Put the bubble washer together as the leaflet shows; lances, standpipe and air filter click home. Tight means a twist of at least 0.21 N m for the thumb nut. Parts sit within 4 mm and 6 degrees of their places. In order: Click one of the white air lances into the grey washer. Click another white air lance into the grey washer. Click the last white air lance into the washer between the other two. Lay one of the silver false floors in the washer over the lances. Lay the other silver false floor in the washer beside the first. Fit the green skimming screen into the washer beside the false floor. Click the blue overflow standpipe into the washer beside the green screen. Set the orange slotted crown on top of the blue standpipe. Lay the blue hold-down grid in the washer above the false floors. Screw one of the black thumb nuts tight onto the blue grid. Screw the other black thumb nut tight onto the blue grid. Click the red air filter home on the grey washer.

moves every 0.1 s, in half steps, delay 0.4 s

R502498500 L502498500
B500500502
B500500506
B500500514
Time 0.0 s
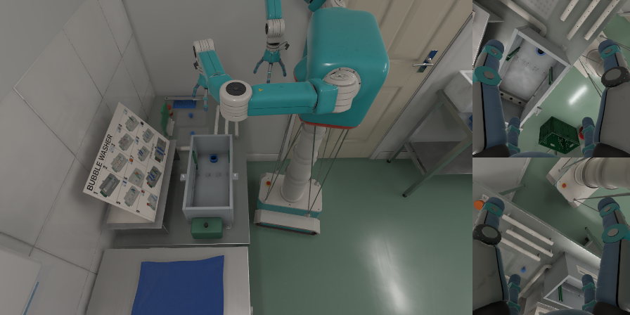C554 R539679509499600500482500402126t500427623i572500623m500572623r428500623e542581566 L471671456500600500518500598126t500573623i573500623m500427623r427500623e500619390

B500500522
L505496497 B500501528
R503496496 B500502533
B500503539
L500498498 B500504544
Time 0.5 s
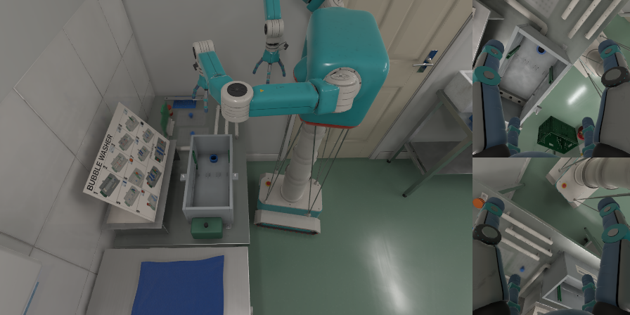C554 R538679509499600500484500401126t500427623i572500623m500572623r428500623e540581566 L471672454500600499515501599126t500573623i573500623m500427623r427500623e501620389

B500506550
B500507555
B500509559
B500511562
L500498498 B500513567
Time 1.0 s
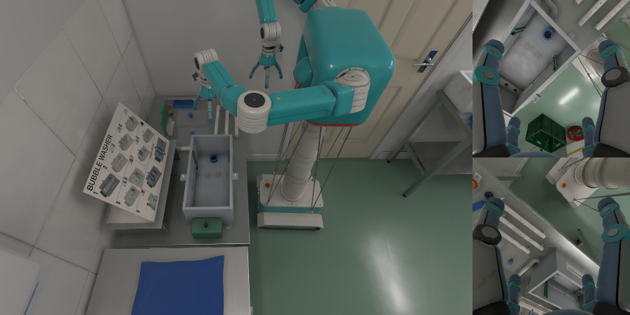C554 R533679501499600500498500400126t500427623i572500623m500572623r428500623e528581558 L475672437500600500501500600126t500573623i573500623m500427623r427500623e512620378

B500515571
B500518573
R500498498 B501521575
B502523580
B503526581
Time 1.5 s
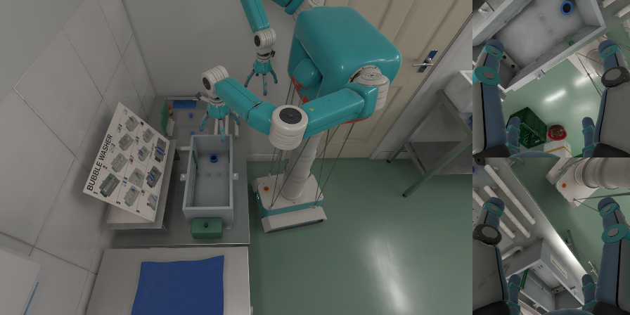C554 R527679489499600500519500402126t500427623i572500623m500572623r428500623e508581542 L484672414500600500480500598126t500573623i573500623m500427623r427500623e535620363

L500498498 B504529579
B505531579
B505534572
B505537565
B505540562
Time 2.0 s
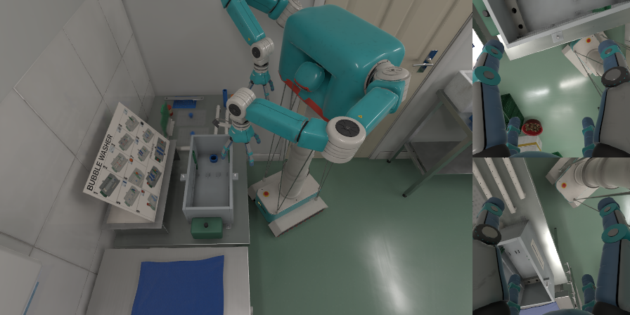C554 R523679467499600500551500414126t500427623i572500623m500572623r428500623e490581515 L507671383500600500449500586126t500573623i573500623m500427623r427500623e568620352

B505542561
R502498500 B504545558
B503548556
B503550553
B502553549
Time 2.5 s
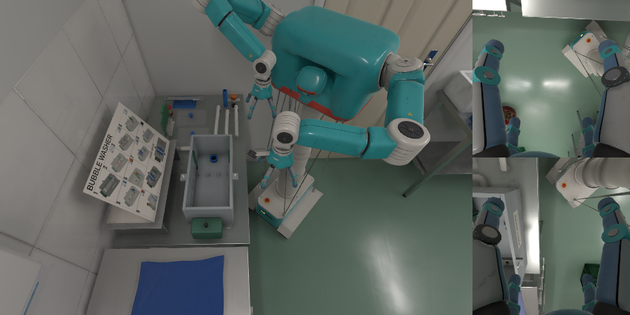C554 R525679444499600500576500435126t500427623i572500623m500572623r428500623e477581478 L537671359500600500424500565126t500573623i573500623m500427623r427500623e605620350

B502556545
B502558540
B501560536
B501562531
B500564525
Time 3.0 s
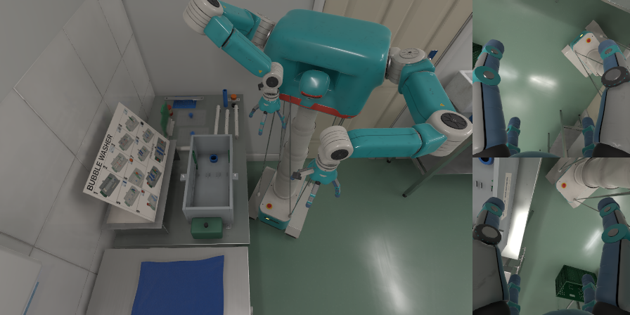C554 R531679425500600499591500458126t500427623i572500623m500572623r428500623e476581444 L566671346500600500409500541126t500573623i573500623m500427623r427500623e635619357

B499566519
B499568515
B499569509
B498571502
B497572495
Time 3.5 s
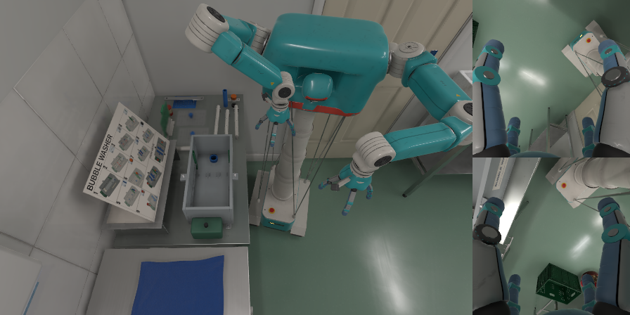C554 R538679412500600499597500477126t500427623i572500623m500572623r428500623e481581419 L587671342500600500403500523126t500573623i573500623m500427623r427500623e654619366

L497496504 B496572495
B497572497
B504571499
L504498499 B518572485
B531571472
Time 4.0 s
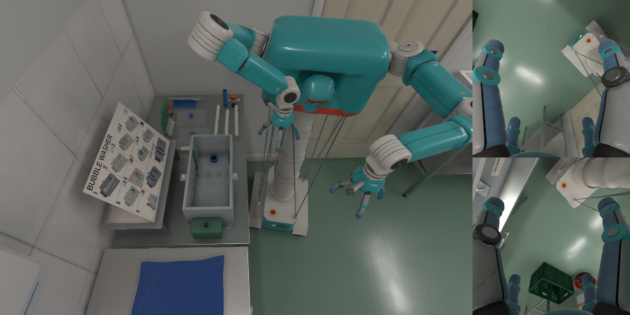C554 R540679408500600500599500483126t500427623i572500623m500572623r428500623e483581410 L594672340500600500401500517126t500573623i573500623m500427623r427500623e660620370

B541569465
B548568458
R501496506 L501496504 B554566455
L501496506 B556564455
L498498502 B555561454
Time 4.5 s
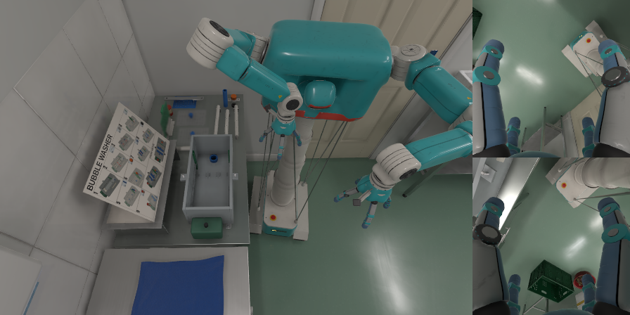C554 R540679395500600499599500485126t500427623i572500623m500572623r428500623e483581398 L595671329500600500401500515126t500573623i573500623m500427623r427500623e661619362

B550560455
B544558457
B533557462
B520556466
B507556470
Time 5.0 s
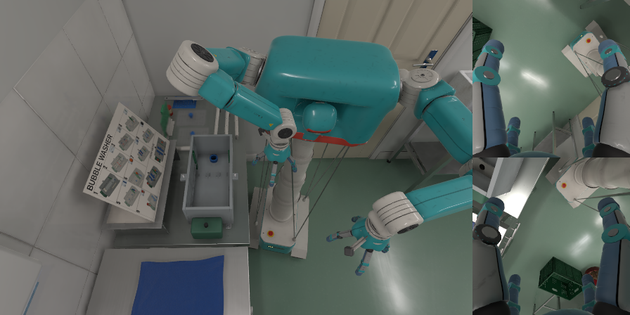C554 R531679368500600500598500479126t500427623i572500623m500572623r428500623e476581374 L582672298501600500402500521126t500573623i573500623m500427623r427500623e651619328

hold
B498554483
B498552507
B499552500
B500552487
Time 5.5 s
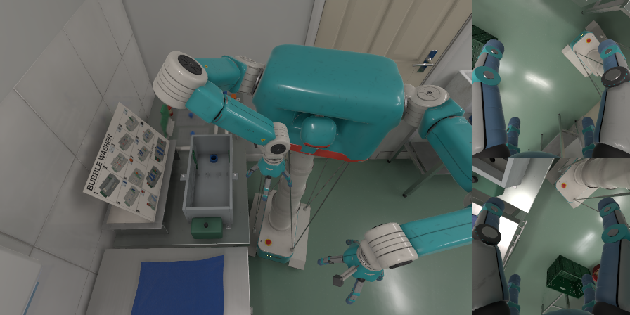C554 R527679357500600500597500474126t500427623i572500623m500572623r428500623e470581364 L574672285501600500403500525126t500573623i573500623m500427623r427500623e642619309

B501552485
B502552482
B503553477
B504553476
B504552475
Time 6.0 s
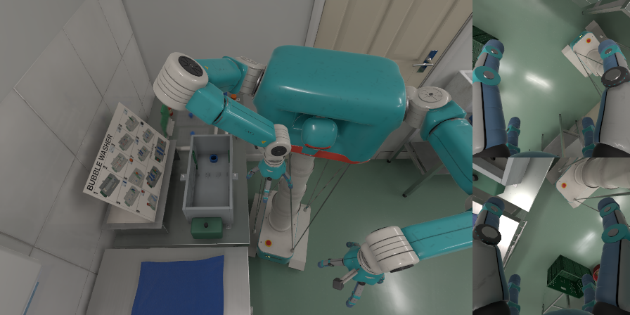C554 R527679355500600500597500474126t500427623i572500623m500572623r428500623e470581363 L574672283500600500403500526126t500573623i573500623m500427623r427500623e642620307

B504552474
B505552473
B506552471
B506552470
B506551469
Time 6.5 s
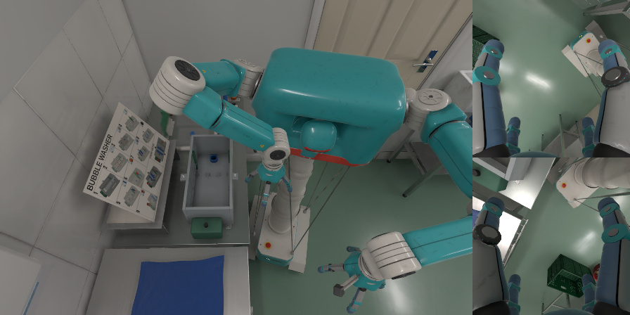C554 R525679351500600499597500475126t500427623i572500623m500572623r428500623e469581359 L573672279501600500403500525126t500573623i573500623m500427623r427500623e641619304

B507551469
B507550469
B507550469
B507550469
B507549469
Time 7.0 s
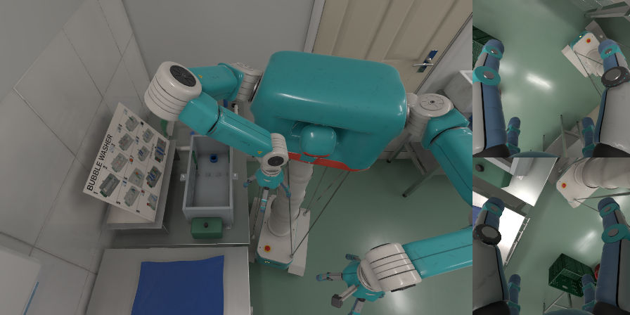C554 R524679347500600500597500474126t500427623i572500623m500572623r428500623e468581354 L571672274501600500403500526126t500573623i573500623m500427623r427500623e640619298

B507549469
B506549469
B506548469
B506548469
R500498502 B505548470
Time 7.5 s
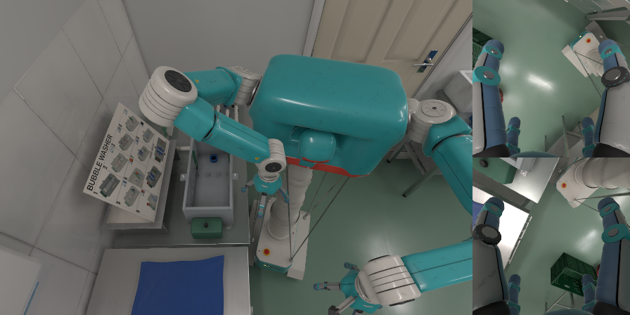C554 R522679342500600499596500473126t500427623i572500623m500572623r428500623e466581350 L568672269500600500404500527126t500573623i573500623m500427623r427500623e637619292

B505547470
B504547470
B503547470
B503546471
B502546473
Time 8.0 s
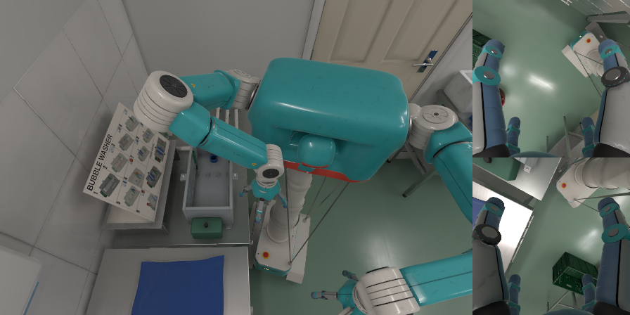C554 R520679338500600499596500472126t500427623i572500623m500572623r428500623e464581346 L566672265500600500404500528126t500573623i573500623m500427623r427500623e635619286

B497500501
B491499503
B489499503
hold
hold
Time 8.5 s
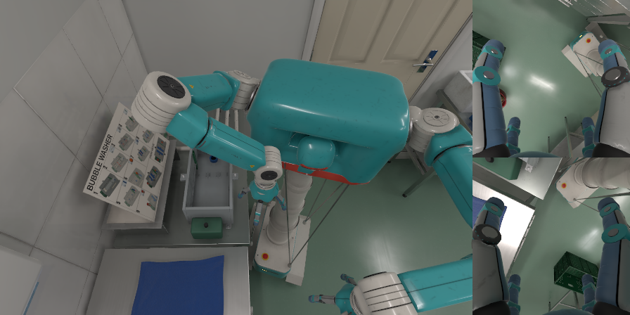C554 R519679337500600499596500470126t500427623i572500623m500572623r428500623e463581344 L564671263500600500404500529126t500573623i573500623m500427623r427500623e633619283

hold
hold
hold
hold
hold
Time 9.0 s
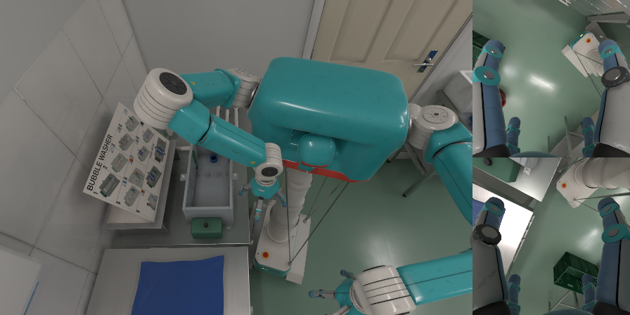C554 R520679339500600499596500471126t500427623i572500623m500572623r428500623e463581347 L565671265500600500404500529126t500573623i573500623m500427623r427500623e633619285

hold
hold
B500500500
hold
hold
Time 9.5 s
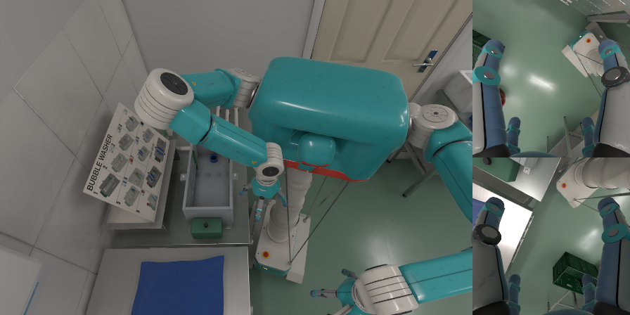C554 R520679339500600499596500471126t500427623i572500623m500572623r428500623e464581347 L566671265500600500404500528126t500573623i573500623m500427623r427500623e634619286

hold
hold
hold
B499500500
B496500501
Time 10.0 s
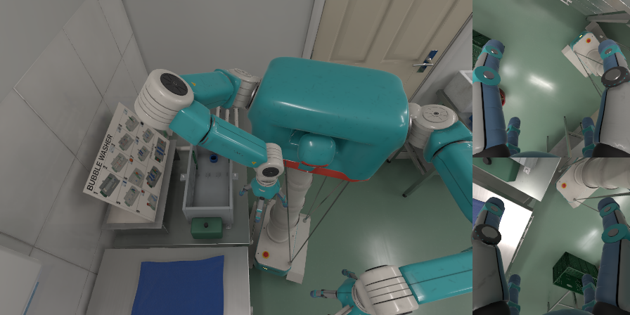C554 R520679339500600499596500472126t500427623i572500623m500572623r428500623e464581347 L566671265500600500404500528126t500573623i573500623m500427623r427500623e634619286

B495500501
B495500502
B500500500
B502500496
B499500487
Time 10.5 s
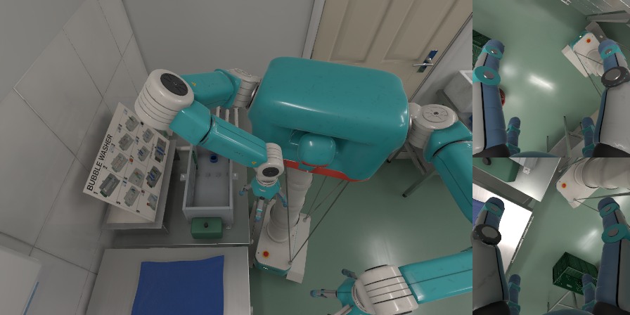C554 R520679339500600499596500472126t500427623i572500623m500572623r428500623e464581347 L566672265501600500404500528126t500573623i573500623m500427623r427500623e635619287

B495500475
L500494510 B494500466
B492498458
B490497449
R498500498 B489496439
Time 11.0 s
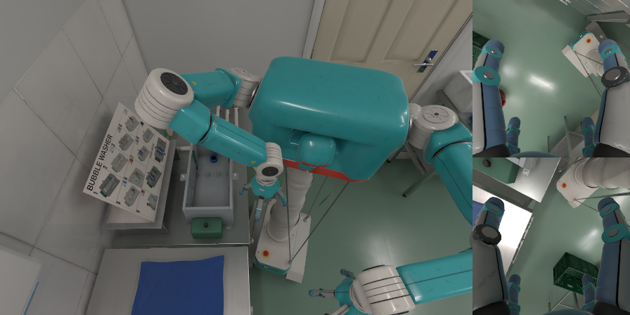C554 R520679340500600500595500470126t500427623i572500623m500572623r428500623e464581349 L564672266501600500405500530126t500573623i573500623m500427623r427500623e634619287

R498498502 L498498502 B488495431
B487493424
L500496502 B486491416
R500498502 B485490407
B485488398
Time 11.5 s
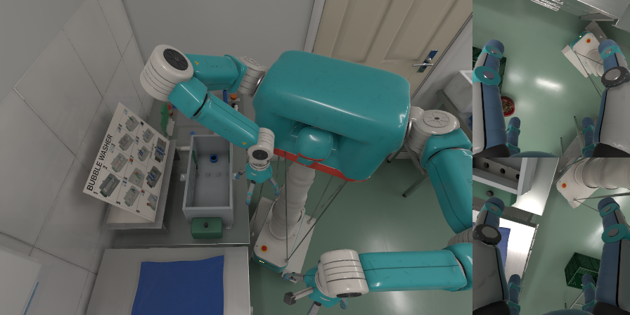C554 R515679354500600499589500454126t500427623i572500623m500572623r428500623e461581369 L546672273500600500411500545126t500573623i573500623m500427623r427500623e620620282

R500498502500502500500 L500498502500502500500 B486486392
B487484392
B487482393
L500498500 B487479397
B487477400
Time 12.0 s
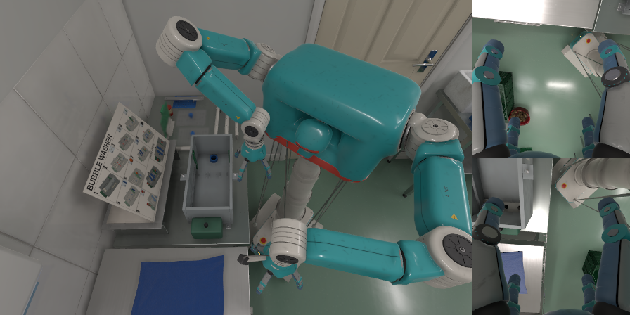C554 R513679374499600499575500434126t500427623i572500623m500572623r428500623e464581401 L523671289500600500425500566126t500573623i573500623m500427623r427500623e597620279

B487474405
B488472412
B489470417
B491468429
B492466443
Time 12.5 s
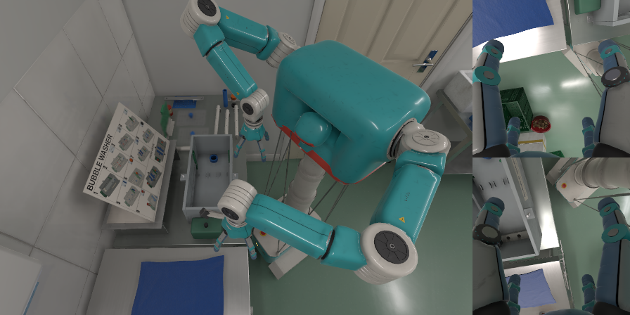C554 R513679394499600500555500417126t500427623i572500623m500572623r428500623e474581436 L501671308500600500444500583126t500573623i573500623m500427623r427500623e568620281

B493464458
R500498498500498500500 L503498496500498500500 B495462470
B496461482
R500498502 L502498502
hold
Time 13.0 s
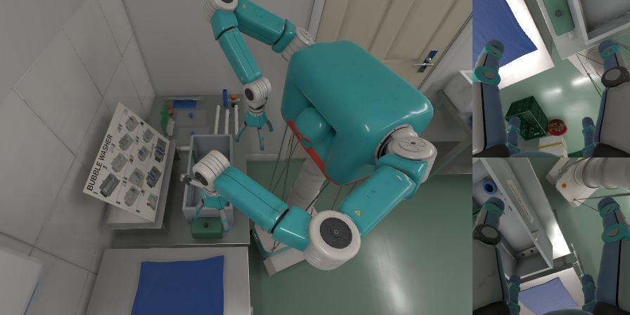C554 R516679410499600500535500406126t500427623i572500623m500572623r428500623e487581458 L485671329500600500464501593126t500573623i573500623m500427623r427500623e545620287

R505496497
hold
hold
hold
hold
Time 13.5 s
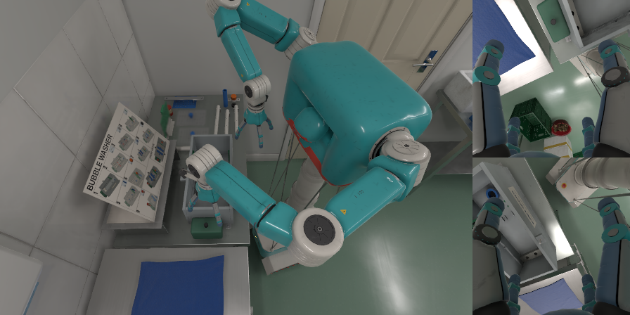C554 R516679412499600500532500405126t500427623i572500623m500572623r428500623e491581464 L482672333501600500468501595126t500573623i573500623m500427623r427500623e539620289

R475502514500496502500t500502500i498500500m500498500r502500500 L514514488503496494500t500497500i497500500m500503500r503500500 B500500500
R446508533501492506500t500511500i489500500m500489500r511500500 L533534475508494489500t500489500i489500500m500511500r511500500
R417514547500490510500t500512500i488500500m500488500r512500500 L549556460513490482500t500488500i488500500m500512500r512500500
R408514564500488512500t500510499i489500499m500489499r511500499 L566570458516488476500t500490500i489500500m500511500r511500500
R410516578500488514500t500507499i490500499m500490499r510500499e509510589 L587576454517484472500t500493500i489500500m500511500r511500500
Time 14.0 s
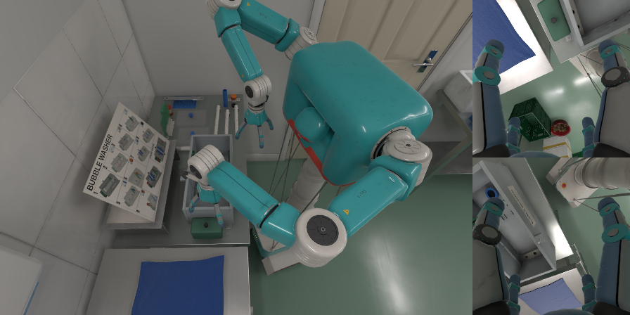C554 R516679412499600500533500405126t500427623i572500623m500572623r428500623e490581463 L483672332501600500467500595126t500573623i573500623m500427623r427500623e539620289

R407518580502486514500t500506500i489500500m500489500r511500500 L601584444517478470500t500494500i489500500m500511500r511500500
R409518580504484515500t500505500i488500500m500488500r512500500 L606588439517474468500t500495500i489500500m500511500r511500500
R418520590504484515500t500506500i488500500m500488500r512500500e523532593 L607588441518474466500t500495500i489500500m500511500r511500500
R434520602504484515500t500507500i488500500m500488500r512500500e533540605 L612582448518472466500t500493500i489500500m500511500r511500500
R451520611504484515500t500508500i488500500m500488500r512500500e544546611 L619578455517470468500t500492500i489500500m500511500r511500500
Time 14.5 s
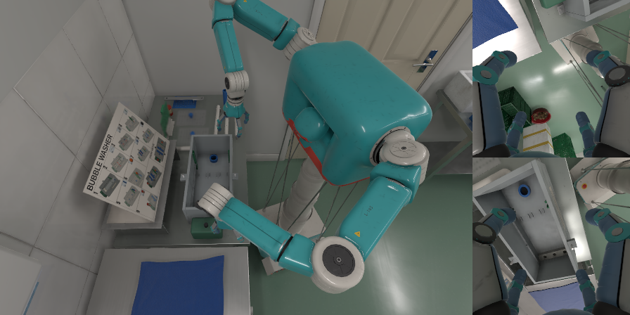C554 R492684429489599500542504409100t500442623i556500623m500556623r444500623e490584482 L500690321520597514456496590101t500558624i556500624m500444624r444500624e549630278

R468520618503484517500t500509500i488500500m500488500r512500500e562544612 L623576458516468468500t500491500i488500500m500512500r512500500
R477520622503484517500t500509500i488500500m500488500r512500500e578540604 L623580458516464466500t500491500i488500500m500512500r512500500
R490520622504486515500t500511500i493500500m500490500r510500500e590534594 L620582463516460468500t500491500i488500500m500512500r512500500
R498518619506486513500t500512500i495500500m500495500r505500500e596530583 L619582469513456470500t500488500i494500500m500506500r506500500
R506516607506488511500t500512500i496500500m500496500r504500500e587522563 L618588473511450471500t500487500i495500500m500505500r505500500
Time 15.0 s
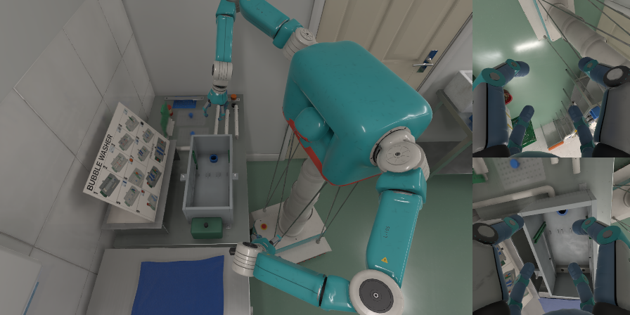C554 R474690456477597501554513417073t500452623i539500623m500539623r461500623e499593509 L531713308541583538433499574075t500548624i540500624m500460624r460500624e571642266

R509512591504490511500t500503499i493500498m500493498r507500498 L613594479508444475500t500496499i494500498m500506498r506500498
R506510570503494509500t500513495i477500491m500478491r522500491 L604606485503438480500t500487495i478500491m500522491r522500491
R504508549501496504500t500502499i497500499m500497499r503500499 L590616493500432486500t500495498i495500498m500505498r505500498
R502504527502498502500t500512497i487500495m500487495r513500495 L573628498493426493500t500486496i486500494m500514494r514500494
Rt500498502i511500504m500512504r488500504 L555634501484422497500t500502502i511500504m500489504r489500504
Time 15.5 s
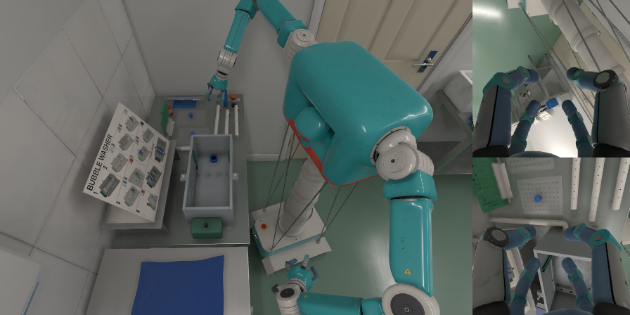C554 R473695487466594501562524425046t500469623i529500623m500528623r472500623e522602533 L563736300540564565410514541046t500531624i528500624m500472624r472500624e593652262

Rt500498502 L534638506475420502500
Ri511500504 L517638507471420505500t500506503
L505630507467424505500
Rm500502501r498500501 L496618510463426504500
L488602510461432502500
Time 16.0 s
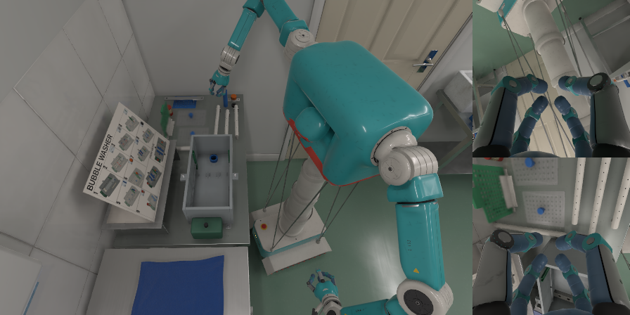C554 R473697496463593502563527427029t500476621i519500620m500519620r481500620e531602538 L582770299496566575406522475027t500522621i518500620m500482620r482500620e613668269

L484586511462438500500
L478566512465446500500
R500498502 L478546512470458499500
L484528511478470498500
L490516509486480498500
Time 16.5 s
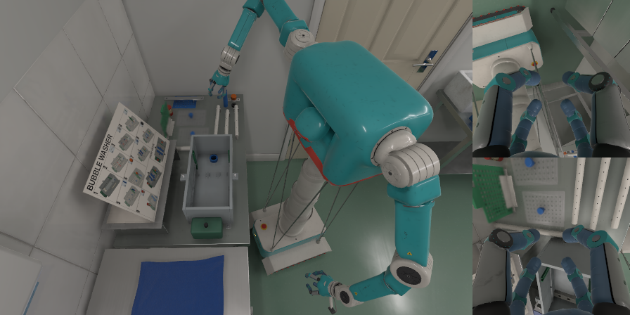C554 R474697496463593502563527427041t500473623i527500623m500527623r473500623e531602537 L581803300455583532443502418040t500527623i526500623m500474623r474500623e626688291

L495506505492490499500
hold
hold
hold
hold
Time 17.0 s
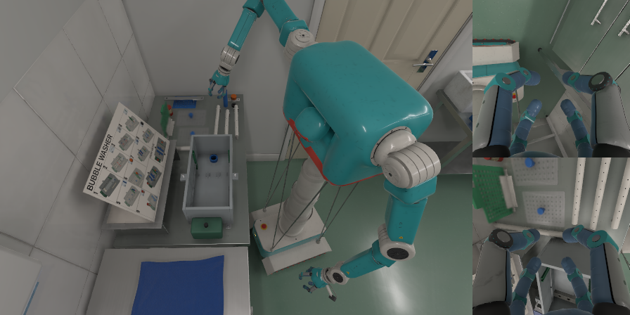C554 R473697496463593502563527427041t500473623i527500623m500527623r473500623e531602538 L578813302452588500471484406040t500527623i526500623m500474623r474500623e627698311

hold
R500496500 L498496500
L498494500
hold
R502496500
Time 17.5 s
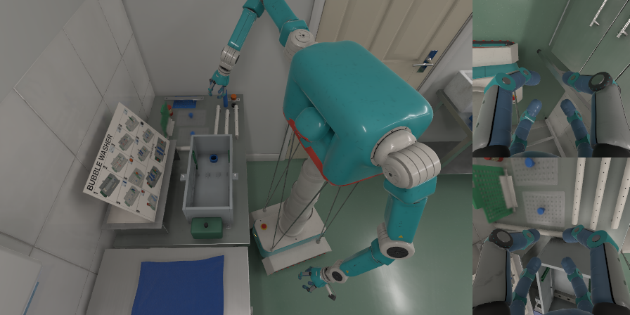C554 R473697496463593502563527427041t500473623i527500623m500527623r473500623e531602538 L578813302452588499471483406040t500527623i526500623m500474623r474500623e627699312

hold
hold
R500500500 L500500500
R500508500e500512500 L500508500e500510500
R500520500e502524500 L500518500e500522498
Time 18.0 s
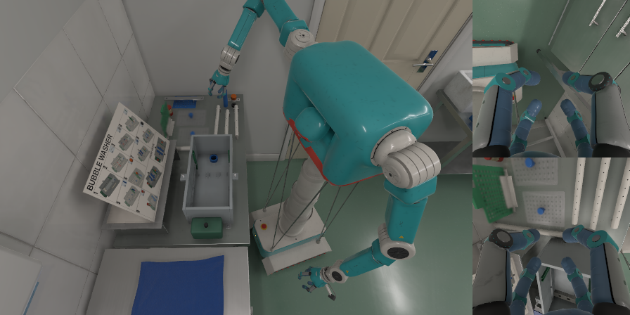C554 R474697496463593502563527427041t500473623i527500623m500527623r473500623e532602538 L577813302452588499471483406040t500527623i526500623m500474623r474500623e628698312

R502530500e502534500 L500528500e502532498
R502538500e500540500 L502538500e498540502
R500546500e496546499 L500546502e490548509
R500550498e494548499 L500550500e484550513
R502546500e498544500 L500546500e488546508
